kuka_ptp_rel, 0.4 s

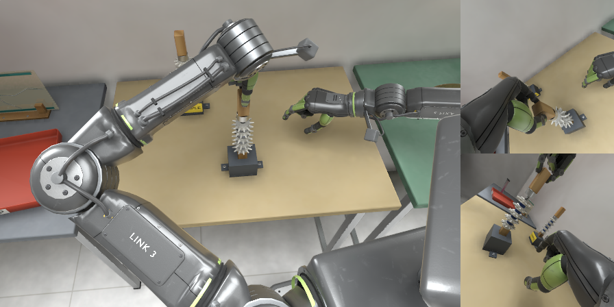R joints 89 50 -99 112 -103 14 -170, 495 -32 113, 24 44 -87, 44 74 50, 37, tips 15 11 125, 15 83 125, 7 44 74, -9 40 66, -21 39 60. L joints 115 42 -83 110 83 -87 61, 471 125 281, 0 0 -100, -99 13 0, 11, tips 15 -28 124, 15 -64 125, 7 -45 63, -10 -43 56, -22 -41 51. Torso joints 327. Base. Camera -2 261 767, 56 -12 -82, -24 -97 -2

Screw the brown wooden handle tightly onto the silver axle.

R: GRIP(37.4)
L: PTP_REL {A1 -0.76, A2 0.36, A3 -0.30, A4 0.99, A5 -0.81, A6 0.51, A7 0.65}
L: GRIP(0.0)
L: SET_thumb({thumb_x -0.7, thumb_y 2.3, thumb_z 0.2})
L: SET_index({index_x -1.0, index_y -2.2, index_z 0.4})
L: SET_middle({middle_x 0.1, middle_y 1.1, middle_z 3.1})
L: SET_ring({ring_x 0.1, ring_y 1.1, ring_z 3.3})
L: SET_little({little_x 0.3, little_y 1.0, little_z 3.3})
